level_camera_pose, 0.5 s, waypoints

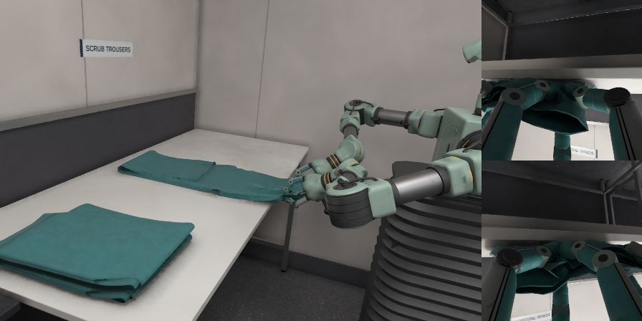R 237 470 1198, -79 61 -3, -30 -43 -85, 4, tips 0 -13 145, 8 1 145, -9 3 146. L 201 470 1098, -66 58 48, -24 45 -86, 4, tips 0 12 143, 9 -2 142, -8 -4 142. Base. Camera 1299, 3 31 95, 100 -8 0
R559617550421561497470457415004t500500500i500500500m500500500 L550617525434558548476545414004t500500500i500500500m500500500 B500500500

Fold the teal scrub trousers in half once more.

R567611547435575493462459417039t500528480i463483464m539480463 L558611522448573544485543411022t500478485i471514476m530516475
